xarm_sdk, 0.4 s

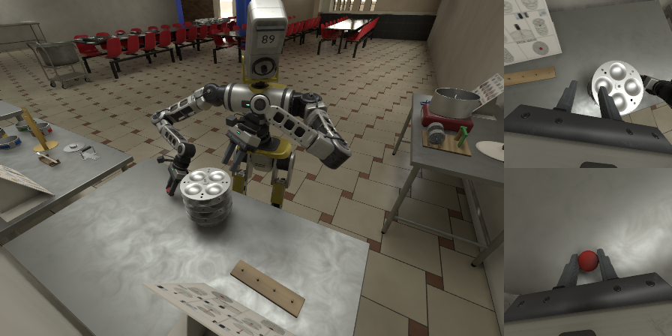R 394 -311 39, 40 -35 -85, -66 -75 0, 34. L 460 34 307, 46 -33 -82, -59 -81 0, 40. Base. Camera 1003 310 740, -75 -28 -60, -34 94 -1
right.set_servo_cartesian([393.8, -310.9, 38.7, 179.9, -31.8, -41.1])
right.set_gripper_position(264)
left.set_servo_cartesian([459.7, 34.0, 307.3, -179.7, -34.7, -36.5])
left.set_gripper_position(306)
base.move(0.0, 0.0, 0.0)

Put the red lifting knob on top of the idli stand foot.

right.set_servo_cartesian([417.4, -290.9, 107.4, 179.9, -31.8, -34.2])
right.set_gripper_position(3)
left.set_servo_cartesian([459.6, 34.1, 307.3, -179.7, -34.8, -36.5])
base.move(-0.3, 0.0, 0.0)
